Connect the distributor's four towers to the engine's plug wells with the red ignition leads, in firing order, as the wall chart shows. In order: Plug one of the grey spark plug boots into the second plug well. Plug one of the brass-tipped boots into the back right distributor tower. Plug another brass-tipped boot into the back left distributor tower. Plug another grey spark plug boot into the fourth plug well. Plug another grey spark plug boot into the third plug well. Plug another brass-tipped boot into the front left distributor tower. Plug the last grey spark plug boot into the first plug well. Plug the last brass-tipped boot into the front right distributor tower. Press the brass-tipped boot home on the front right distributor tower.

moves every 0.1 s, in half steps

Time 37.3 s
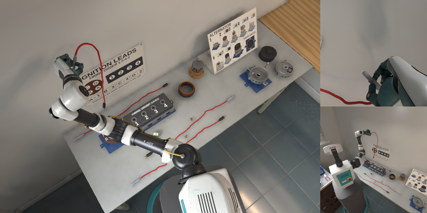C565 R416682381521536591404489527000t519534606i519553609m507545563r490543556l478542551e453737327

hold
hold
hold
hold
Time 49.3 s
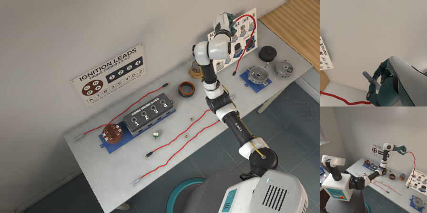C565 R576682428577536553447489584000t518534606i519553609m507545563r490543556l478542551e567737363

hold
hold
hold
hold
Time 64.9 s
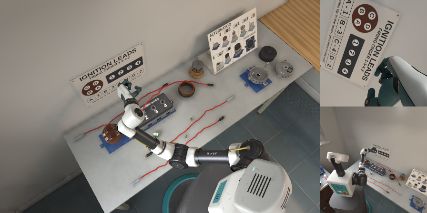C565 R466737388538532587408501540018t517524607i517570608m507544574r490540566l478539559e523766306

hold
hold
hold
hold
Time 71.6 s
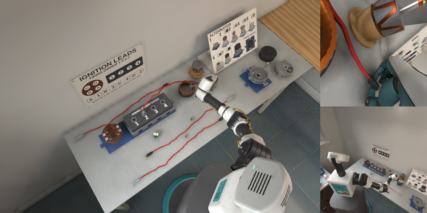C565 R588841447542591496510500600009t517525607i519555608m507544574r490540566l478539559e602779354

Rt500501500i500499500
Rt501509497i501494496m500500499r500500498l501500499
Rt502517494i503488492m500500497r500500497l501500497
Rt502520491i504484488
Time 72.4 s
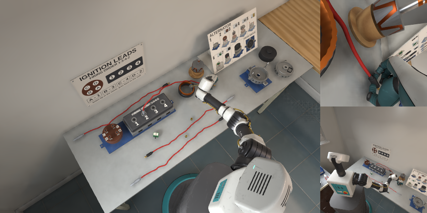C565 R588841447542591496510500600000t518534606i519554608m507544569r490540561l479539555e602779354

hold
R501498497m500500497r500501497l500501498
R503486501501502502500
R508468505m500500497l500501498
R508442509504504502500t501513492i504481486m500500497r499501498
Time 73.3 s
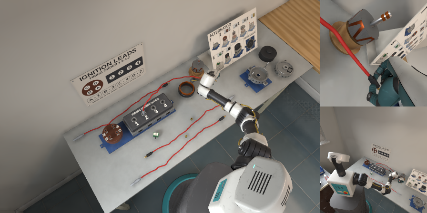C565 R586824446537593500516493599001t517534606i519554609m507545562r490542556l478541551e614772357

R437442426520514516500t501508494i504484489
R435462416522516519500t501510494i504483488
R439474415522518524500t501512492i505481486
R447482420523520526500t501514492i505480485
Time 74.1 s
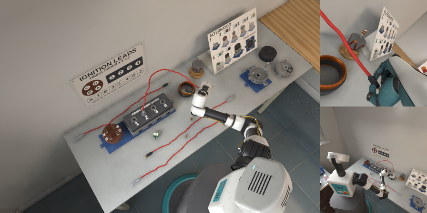C565 R566812419511597524543474586000t518534606i519553608m507545562r490543555l478542550e619781345

R479482445520520528500
R483482451518520524500
R486482459516516521500t501513492i505481485
R491488475509510514500t500508495i503484489
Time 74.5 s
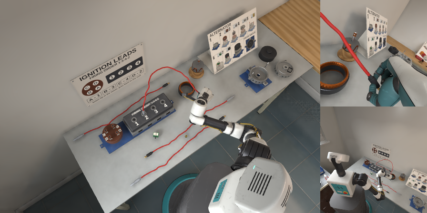C565 R562809410498593535559472576000t518534606i519553608m507545562r490543555l478542550e618787337

R495494489t500504497i503488492m500501500l500501500
Rt500503498
hold
hold
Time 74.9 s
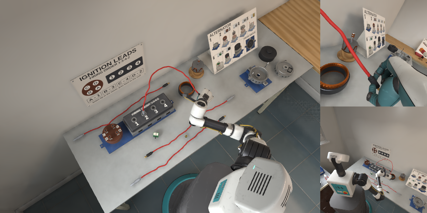C565 R561809409496593536561473575002t518533607i519554609m507546562r490543555l478543550e618788337

hold
hold
R494498499
hold
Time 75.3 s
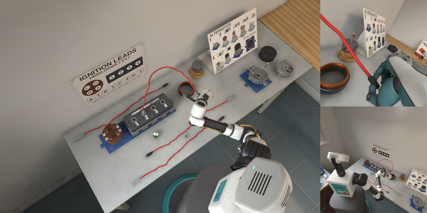C565 R561809409496593536561473575002t518533607i519554609m507546562r490543555l478543550e617788337

R494498499
hold
hold
hold
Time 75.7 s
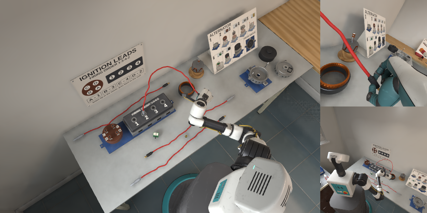C565 R561809409496593536561473575002t518533607i519554609m507546562r490543555l478543550e617788336

B501501502
B502505511
B503512526
B505519541
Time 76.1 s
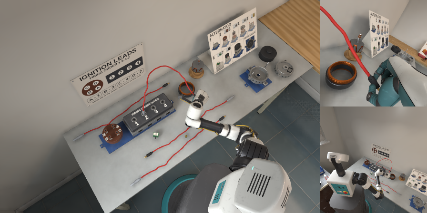C565 R552809407494593536557473578002t518533607i519554609m507546562r490543555l478543550e612788336

R491494494502500499500 B507525554
Rt499504497l501499500 B508530565
B508533571
B508535575
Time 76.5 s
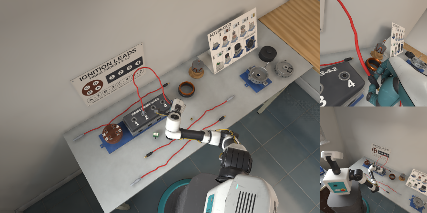C565 R514809389488593535541473587002t518533607i519554609m507546562r490543555l478542550e589789332

R502498499 B508535574
Rt498504497i503487491 B508532569
Rt498505496 B507528561
Ri503486490 B506523550
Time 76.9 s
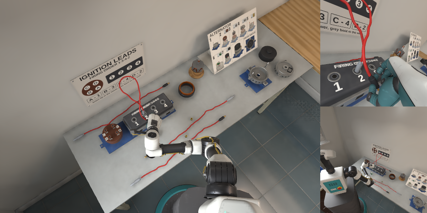C565 R481809365482593532524473593002t517533607i519554609m507546562r490543555l478542550e565789324

Rt499506496 B505517537
Rt499508495i503484488 B503510521
R503498501t500510494i504483487
Rt500512493i504481485
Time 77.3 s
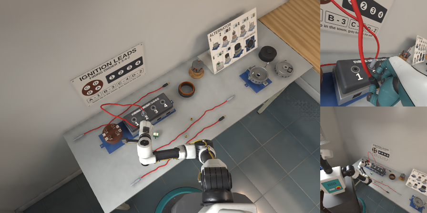C565 R473809358480593531519473594001t517533607i519554608m507546562r490543555l478542550e557788320

Rt500508495i503484488
Rt499504497i503488491
hold
hold
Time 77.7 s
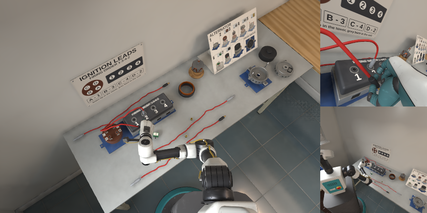C565 R473809358480593531519473594002t517533607i519554608m507546562r490543555l478542550e557788319

hold
hold
hold
hold
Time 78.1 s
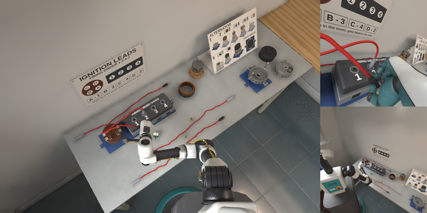C565 R473809358480593531519473594002t516533607i519554608m507546562r490543555l478542550e557788319

hold
R486492500502506511500
R472488501504512521500
R460486504505516527500
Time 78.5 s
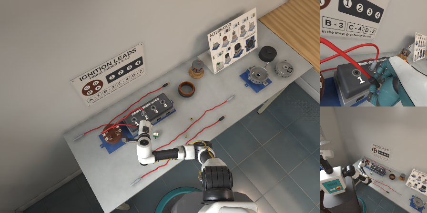C565 R470808359473590533526473593002t516533607i519554608m507546562r490543555l478542550e555790318

R454484505506516532500
R450482503505518535500
R449482501505518535500
R448480500505518535500
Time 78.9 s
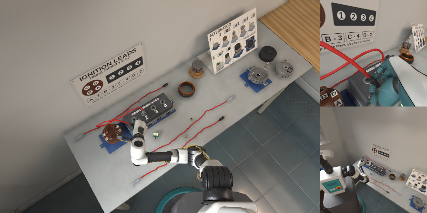C565 R459804360458581541542478588002t516533607i519554608m507546562r490543555l478542550e547793312

R446480501506516536500
R442480499506516536500
R441480497506514536500
R436480493506514536500
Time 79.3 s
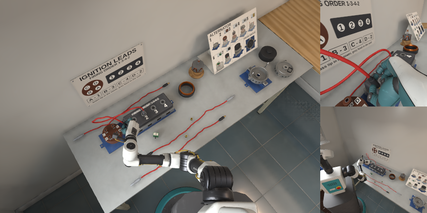C565 R448800361445568549556486582002t516533607i519554608m507546562r490543555l478542550e537794306

R434480492506512536500
R429484493505510535500
R429492495504508533500
R439506501502506525500
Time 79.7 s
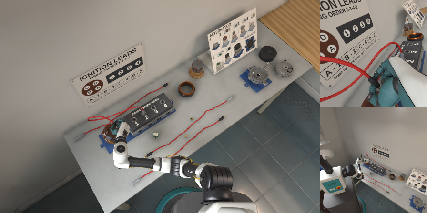C565 R433798360435552555563497577002t516533607i519554608m507546562r490543555l478542550e525793299

R452516507502504518500t501504497
R475514506t501506496i503486489
R492504503t501504497i503487491
hold
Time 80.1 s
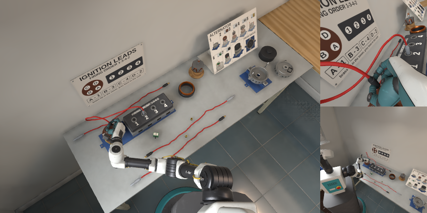C565 R428801362433549556564500576003t516532608i519555608m507546562r490543555l478542550e519792297

hold
hold
hold
R504496500
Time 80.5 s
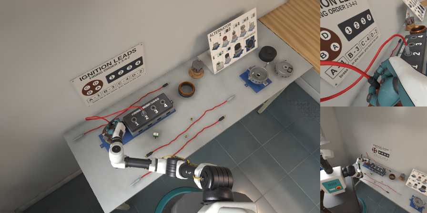C565 R428800361433549556564500577004t517531609i519555609m507546562r490543555l478542550e520792297

hold
hold
hold
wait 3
R502500496
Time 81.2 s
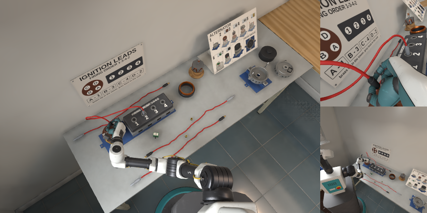C565 R429800362433549556564500577005t517531609i519556609m507546562r490543555l478542550e520792298

R502504496
hold
hold
hold
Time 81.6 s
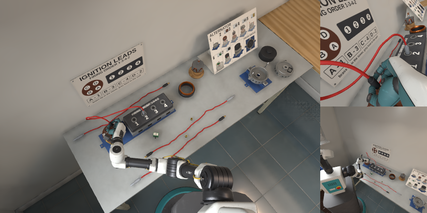C565 R429801362433549556564500577005t517531609i519556609m507546562r490543555l478542550e520792297

hold
hold
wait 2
Rt500507494i503486491
hold
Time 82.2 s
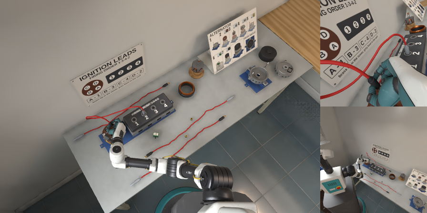C565 R429801361433549556564500577005t516531608i519556609m507546562r490543555l478542550e520792297

hold
hold
hold
hold
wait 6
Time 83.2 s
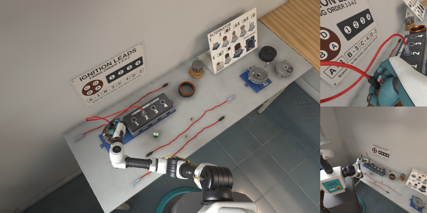C565 R429801362433549556564500577004t516531608i519556609m507546562r490543555l478542550e520792297

hold
R502502499
R501506502
R499508503
R499506503
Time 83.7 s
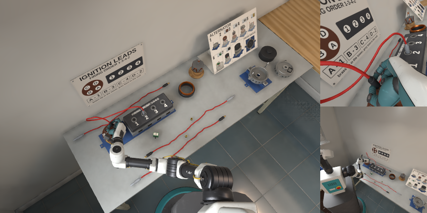C565 R429803362433549556564500576004t516531608i519556609m507546562r490543555l478542550e520792298

hold
R500498500
R498496501
R497496502
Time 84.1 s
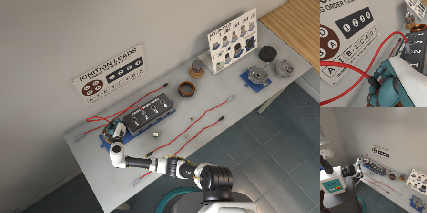C565 R428804363433549556564500577004t516531608i519556609m507546562r490543555l478542550e520792298

R500496496
R505496490t502507495i503486492
R510498494
R509498504
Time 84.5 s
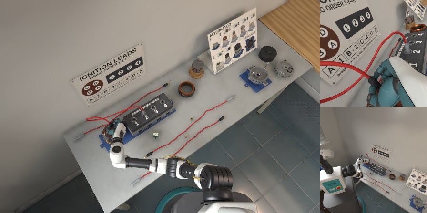C565 R429804362433549556564500577004t516531608i518556609m507546562r490543555l478542550e520792297

R503498505
R497498502
R498500497
R502500496
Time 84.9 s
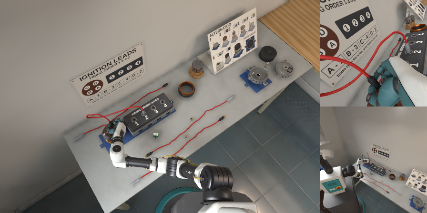C565 R428804363433549556564500577005t517531608i518556609m507546562r490543555l478542550e520792298

R505502497
R505500497
hold
Rt499509494i503485491
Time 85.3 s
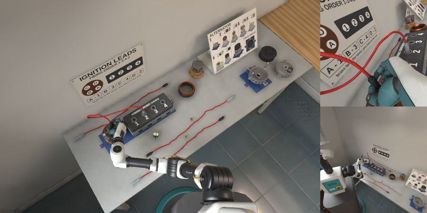C565 R429804363433548556564500577005t518531608i518556609m507546562r490543555l478542550e521792298

Rt500511492i504483489
Rt500513491i504481488
Rt500515490i504480486
Rt501517489i505478484
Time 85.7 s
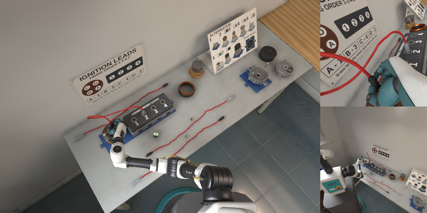C565 R429804363433549556564500577004t517531608i519556609m507546562r490543555l478542550e521792298

Rt501518489
hold
hold
hold
R503498498494500494500
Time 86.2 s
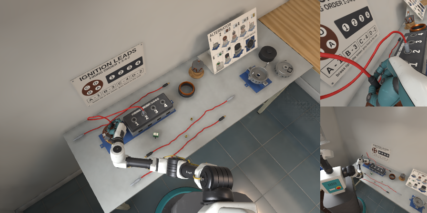C565 R429805362433549556564500577004t517532607i519556609m507546562r490543555l478542550e521792298

R503498498491500489500
R502506499492500491500
R501518497497500495500
R502528496
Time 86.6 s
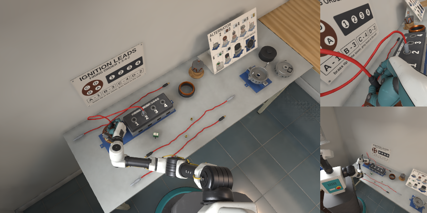C565 R429806363436554554564500577004t517532607i519556609m507546562r490543555l478542550e519792298

R502530496
R503536498
R502542499t502519488i505478485l500500501
R502540496
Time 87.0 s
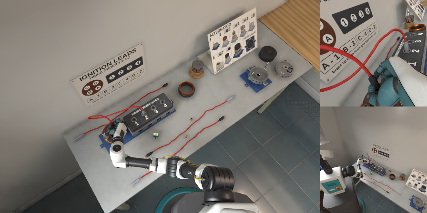C565 R429808363435554554564500577004t519532607i519556608m507546562r490543555l479542549e519791298

R503538493
R501538494
R501534494
R501522494
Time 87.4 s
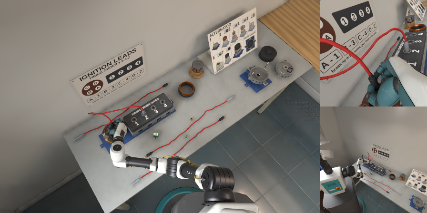C565 R429808363436555553564500577004t521532607i519556608m507546562r490543555l479542549e519792298

R500508496
R500496496
R500488493
R500486493
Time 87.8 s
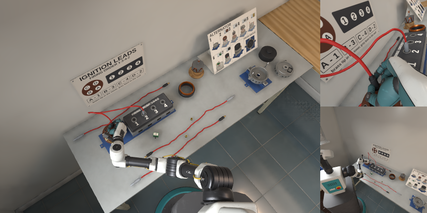C565 R429808363436556553564500577004t519532607i518556609m507546562r490543556l478542550e520792298

hold
R501488494
hold
hold
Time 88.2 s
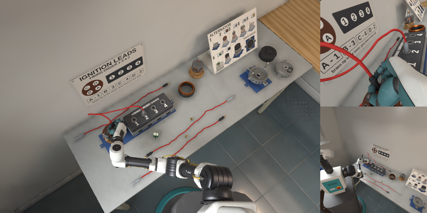C565 R429807363436556553564500577004t518532608i518556609m507546562r490543556l478542551e520792298

R502494496t501512494i503487492
R502498496t500501499i500498499
Rt500498500i500501500
Rt500496500i500503499
R503498498t499492499i499511499m500499502r500499502l500499502
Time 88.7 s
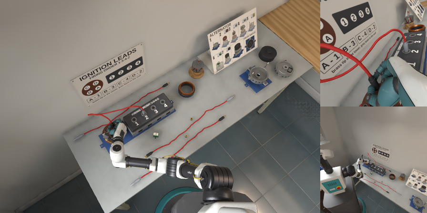C565 R430807362436555554564500577008t518529609i518558609m507546562r490543556l478542551e520792298

R505496497t498489499i498515498m500499506r500498504l500498504
R511490491t499493499i499511499m500500507r500497505l501497504
R515484486t499500498i499504499m500500506r500499506l500498505
R524476478i500499500m499500505r500500504
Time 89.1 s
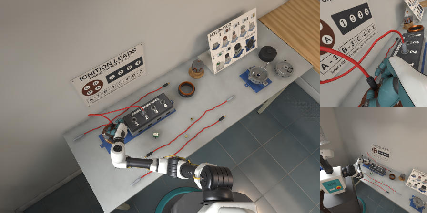C565 R431806361436555554564500577023t517520607i517572608m507545569r490540561l479539555e522793298

R529472475t500503499m499499504r500501503l500500503
R522478482m500499504r500500502l500500503
Rr500500502
hold
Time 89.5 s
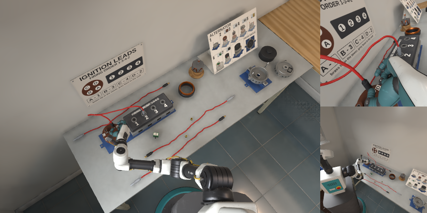C565 R435803358436555554564500577018t517523606i517570608m506544574r490541565l478539559e525794297

Rr500499501
R501496497
R510494486500496496500
R526490470498490489500
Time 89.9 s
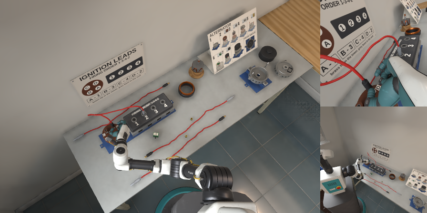C565 R435803358436555553564500577018t517524606i517570608m507544574r490540566l478539559e525794297

R537494458495484482500
R539500454493478478500
R536508456493474474500
R532514456492472472500
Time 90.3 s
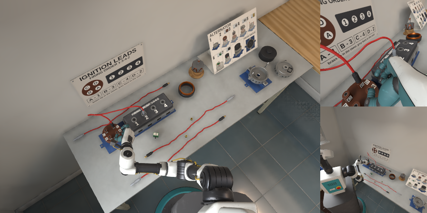C565 R442804349438566542552495585018t517523606i517570608m507544574r490540566l478539559e534797295

R528514459495472473500
R528514461495472473500
R528514461496470474500
R528514461494470475500
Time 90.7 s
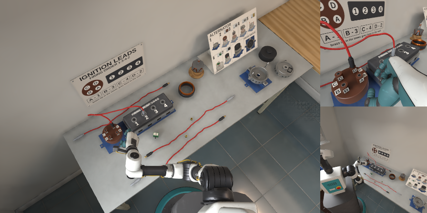C565 R448807341445579528533490594018t517523606i517570608m507544574r490540566l478539559e541799294

R528512461497468476500
R528510461497468476500
R526510462498470478500
R524508466497472481500
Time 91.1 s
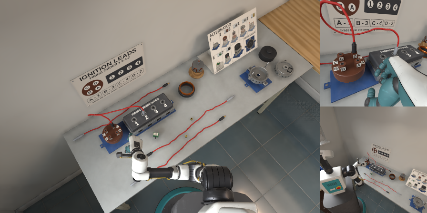C565 R454810333453587515511489599018t517523606i517570608m507544574r490540566l478539559e548800293

R517506475498478485500
R509500487
hold
hold
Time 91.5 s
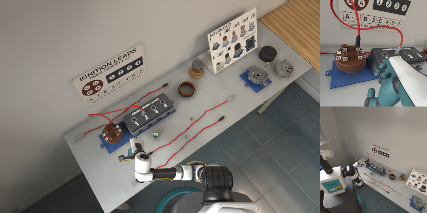C565 R456812330458590509501490599018t517523606i517570608m507544574r490540566l478539559e551800293

hold
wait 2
R498498497
hold
hold
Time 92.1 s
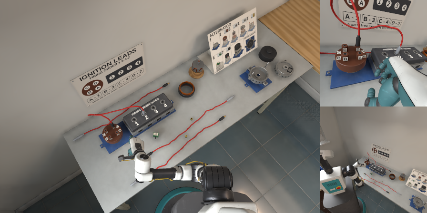C565 R456812330458590509501490599018t517523606i517570608m507544574r490540566l478539559e550800293

R499498498
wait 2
B498501495
B494506482
B488511464
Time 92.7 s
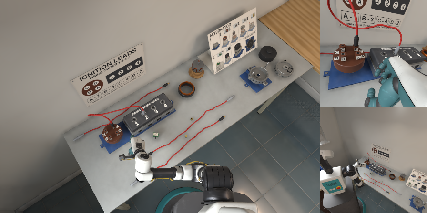C565 R458812332458590510503490599018t517523606i517570608m507544574r490540566l478539559e553800292

B484516449
B481519441
B481519441
B484515450
